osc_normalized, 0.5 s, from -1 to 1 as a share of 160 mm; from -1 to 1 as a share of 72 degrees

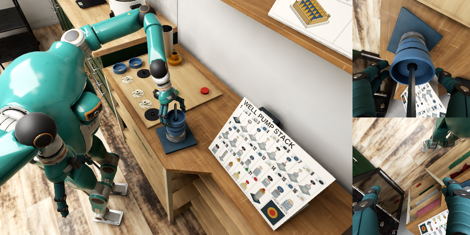R 254 -360 1135, 0 -1 -100, 0 100 -1, 126, tips 0 -75 146, 12 74 147, -12 74 147. L 478 69 952, 28 -21 -94, 58 81 -1, 96, tips 0 59 145, 12 -55 147, -12 -55 147. Base. Camera 558 -613 1730, -7 66 -75, 99 10 -1

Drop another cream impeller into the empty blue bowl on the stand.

[0.000, 0.000, 0.000, 0.000, 0.000, 0.000, -1.00, 0.000, 0.000, 0.000, 0.000, 0.000, 0.000, 0.000, 0.000, 0.000, 0.000, 0.001, 0.114, 0.000, 0.000, 0.000, -0.53, 0.000, 0.000, 0.000, 0.000, 0.000, 0.000, 0.000, 0.000, 0.000, 0.000, 0.000, 0.000]
